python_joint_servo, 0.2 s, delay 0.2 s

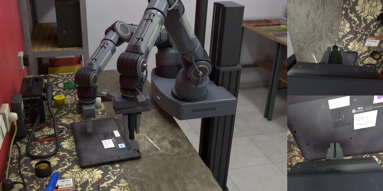R joints -33 87 20 42 -39 70 -125, 513 207 48, 0 0 -100, 0 100 0, 4. L joints -4 31 -60 88 15 60 37, 397 507 195, 0 0 -100, 100 1 0, 26. Torso joints 498. Base. Camera 588 1452 747, -22 -89 -41, -97 23 1
right.servo_j([-0.571, 1.517, 0.349, 0.725, -0.675, 1.223, -2.178])
right.gripper.move(0.004)
left.servo_j([-0.078, 0.540, -1.043, 1.537, 0.265, 1.046, 0.642])
left.gripper.move(0.026)
torso.move(0.498)
base.move(0.000, 0.000, 0.000)

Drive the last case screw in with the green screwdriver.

right.servo_j([-0.591, 1.470, 0.320, 0.793, -0.703, 1.181, -2.122])
right.gripper.move(0.006)
left.servo_j([-0.079, 0.539, -1.044, 1.538, 0.264, 1.045, 0.642])
left.gripper.move(0.000)
